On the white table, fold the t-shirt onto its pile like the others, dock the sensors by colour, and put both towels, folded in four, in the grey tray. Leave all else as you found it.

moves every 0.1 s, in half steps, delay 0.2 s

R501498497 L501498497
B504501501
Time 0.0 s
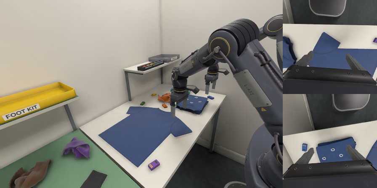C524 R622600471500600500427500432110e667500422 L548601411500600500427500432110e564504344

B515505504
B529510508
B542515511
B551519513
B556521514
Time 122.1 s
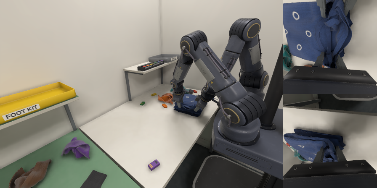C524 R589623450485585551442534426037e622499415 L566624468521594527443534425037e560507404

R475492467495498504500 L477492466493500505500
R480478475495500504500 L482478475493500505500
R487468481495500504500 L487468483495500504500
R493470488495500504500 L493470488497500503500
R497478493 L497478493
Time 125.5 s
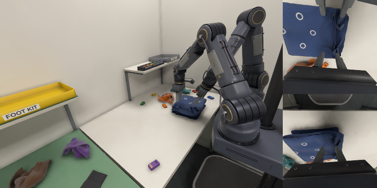C524 R587609447470592524439500421036e645488439 L563610465500600501439500420037e580501407

R512518526504500505496e485506471 L517516523500500500496
R507520519504500505500 L513518517
R505522513504500505495 L508520510500500500496
R503524501e450536350 L502524499
R500524494503502501496e449560323 L497526493502500499496
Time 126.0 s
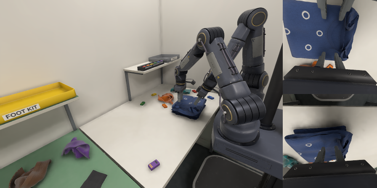C524 R589614453466590526439500421026e640490428 L566615470500600500439500420026e582505412

R490520491e458562364 L493526486
R488520485501500502497e470542430 L488522485500500500497
R484516480e483516483 L484516480
R483510477500500500497e494500507 L483508477500500500496
R481504473 L481502471
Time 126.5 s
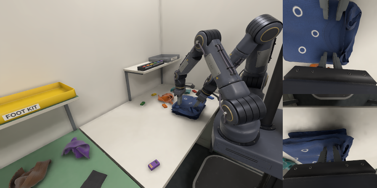C524 R587620451465590527439500421019e630501400 L564621467500600500439500420019e579507414

R481502471500500500497 L480502469
R478504470 L478504470
R479506472 L479506472500500500497
R481506471 L481506473500500500496
R481506473 L481506473
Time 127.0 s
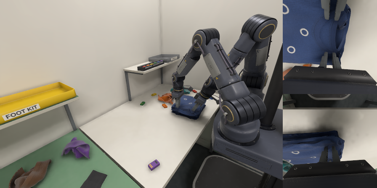C524 R581621444465590528439501421013e629498407 L559622460501600501439501420012e576505410

R481506471 L481506473501500502503
R479506474 L479506472
R481506471 L479506472
R479506472 L478508470
R479508472 L480508469
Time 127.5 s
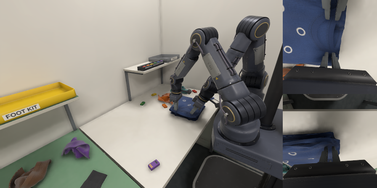C524 R576622437465590528438501421013e627498411 L553623453500600502439501420011e572504407

R478508470 L478508470
R481508471 L480508469
R481508473 L481508473
R486508480 L485508478
R491508486 L490508485
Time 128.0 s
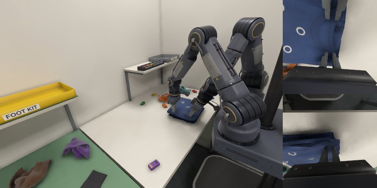C524 R572623430465589528438501421013e624499413 L549624447500600502439502421014e569503403

R495508491
hold
hold
hold
hold
hold
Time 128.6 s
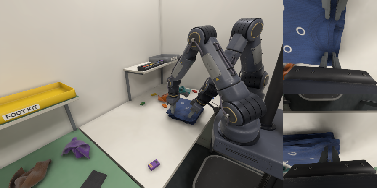C524 R570623429465589528438501421013e623499414 L548624446500600502439502420014e568502402

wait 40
R502508499 L501508497
R503508503 L505508502
R511508511 L510508509
R518508519 L518508519
R526508529 L525508527
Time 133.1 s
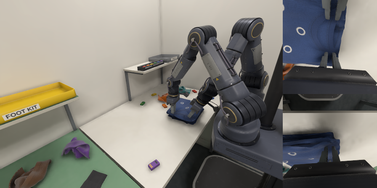C524 R571623429465589527439500421013e624499413 L548624446500600501440501420014e568503403

R530508536 L530508534
R530508536 L530508534
R530508536 L530508534
R531508538 L532508535
R531508538 L530508534
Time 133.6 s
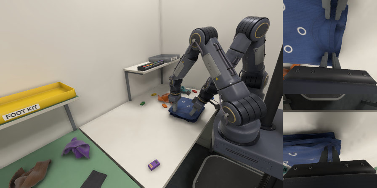C524 R576623436464589527439499421013e627499409 L553624453500600501439501420013e572504407

R530508536e500528436 L530508534
R530508536 L530508534
R530508536 L530508534
R530508536 L530508536
R531508538 L530508536
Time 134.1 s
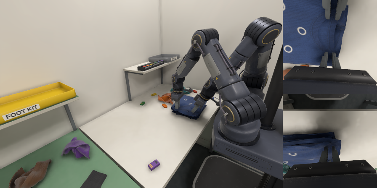C524 R582623444464589527439499421013e629504396 L560624461500600501439501420013e576506412

R530506536 L532508533
R530506536 L532508533
R530508536 L530508534
R527508533 L526508531
R526508529 L525508527
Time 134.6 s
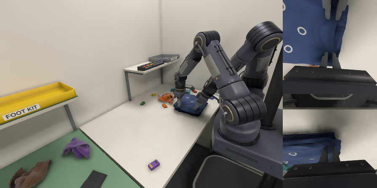C524 R589623452464590527439500421013e626508392 L566624469500600501439501420013e580508416

R519508523 L520508520
R514506516 L514508514
hold
hold
hold
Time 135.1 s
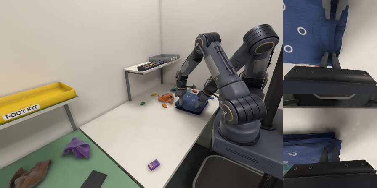C524 R592623456465590527439500421013e623510392 L569624473500600501439501420013e582510418

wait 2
R509508507 L508508505
R512508510e484518491 L512508510
R514506514e483518494 L516508513
R513506512e484514497 L515508511
R510500509e495502504 L509500507
R506492504499500498503e510488509 L505492502
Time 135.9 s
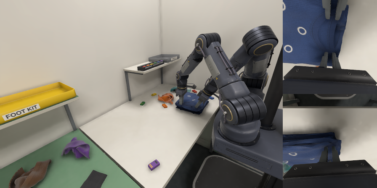C524 R593623458465590527439500421013e622511392 L570624474500600501439501420013e583511419

R503478503e529466521 L502476499
R502466499502500499509e551444539 L499462498500500500505
R503458497e565434555 L494454496
R506458498500500500506e571436565 L489456493500500500509
R507458502e568448558 L482458492
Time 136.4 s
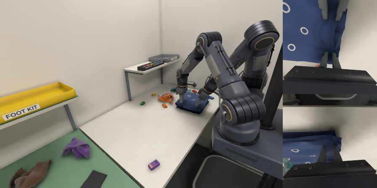C524 R594618458465590527439500421022e631501400 L570618475500600501439501420014e583507416

R507462502e558470525 L479462491
R505474502e536486510 L485474493
Re516490515 L494490496
R502498499e508490521 L498498501
R504494499500500500503e507498502 L496494500
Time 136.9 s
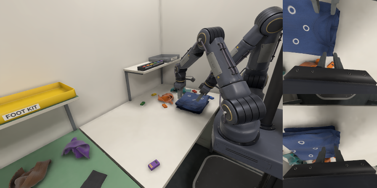C524 R595609459465590527439500421028e644492408 L566609473500600501439501420023e582504411

R504488500e509504479 L494490496
R504490499e506506481 L493490494
Re502502493 L499496496
hold
hold
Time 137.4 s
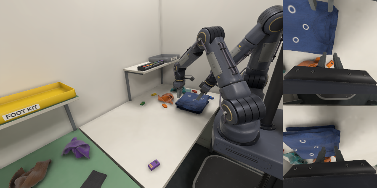C524 R595607459465590527439500421031e646492406 L565608473500600501439501420023e581504410

hold
hold
L494498489500504500500
L483496478500508500503
L468492461500514500500
L456488446500520500506
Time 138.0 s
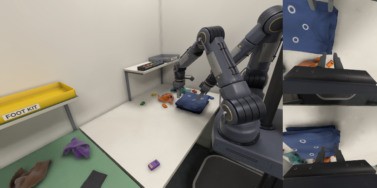C524 R595607459465590527439500421031e646492406 L564608472500600501438501422023e580503409

L444488429500526500500
L439488422500528500500
L440488418500530500500
L442490419500530500504e472482442
L447492420498530501500
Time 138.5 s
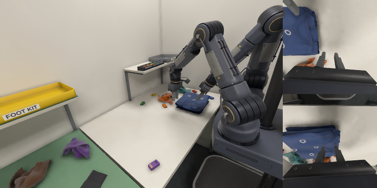C524 R595607459465590527439500421031e646492406 L551605456501600501423501436029e571497395

L447494420498530501500
L452494422500532500500
L454496423501532502504
L459498425500532504500
L462500427498534507500
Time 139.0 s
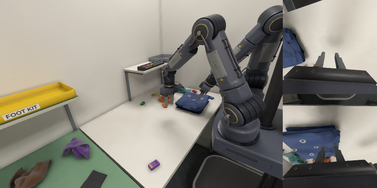C524 R595607459465590527439500421031e646492406 L537603435501600501409501460037e565494380

L463502424499536509500
L467504423502538510500
L469506422502538512500
L474506424500538513504
L476508426500536513500
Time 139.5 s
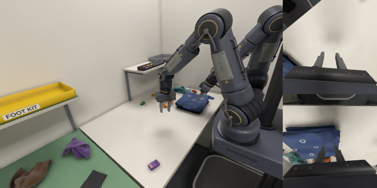C524 R595607459465590527439500421031e646492406 L527604414493600503400494494037e564492366

L478510425500536513505
L482512428500536513500
L484512429500538513500
L487512432502538512500
L487512437500538513500
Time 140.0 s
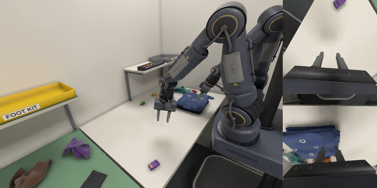C524 R595607459465590527439500421031e646492406 L521607397485599507404484523042e566491353

L489514442498536511500
L489514447493532511500
L489514447483526513503
L487516447473522512500
L489518448466518513500
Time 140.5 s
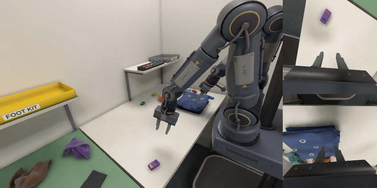C524 R595607459465590527439500421031e646492406 L518611381478597510418476552042e568491347

L487518449466518513500
L489518453467518514500
L491520454467518514500
L493520458467518514500
L492520460467516514500
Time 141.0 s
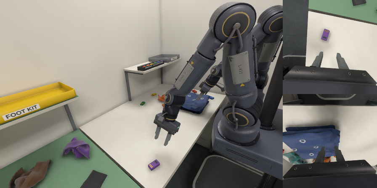C524 R595607459465590527439500421031e646492406 L515616368467594488431485571045e564492356

L494518466469516514500e468518569
L495516474474514510500
L496510484482510509500
L498508490489506506500
hold
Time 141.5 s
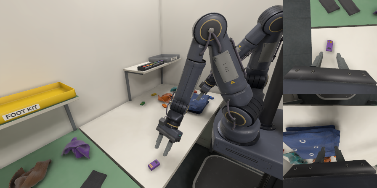C524 R595607459465590527439500421031e646492406 L513621359455584470442499582045e556496371

hold
L502498499500500500500
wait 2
L501502497
L499508496500500500497
L492516495
